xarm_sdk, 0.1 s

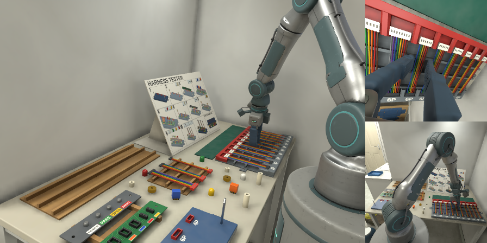R 333 -432 31, -2 -25 -97, -5 -97 25, 28. Base. Camera 165 756 466, 38 -87 -31, -90 -42 8
arm.set_servo_cartesian([333.3, -432.5, 30.6, 165.7, 0.3, -2.9])
arm.set_gripper_position(269)
base.move(0.0, 0.0, 0.0)

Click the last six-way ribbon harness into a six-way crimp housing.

arm.set_servo_cartesian([333.1, -430.3, 28.1, 165.8, 0.4, -2.9])
arm.set_gripper_position(334)
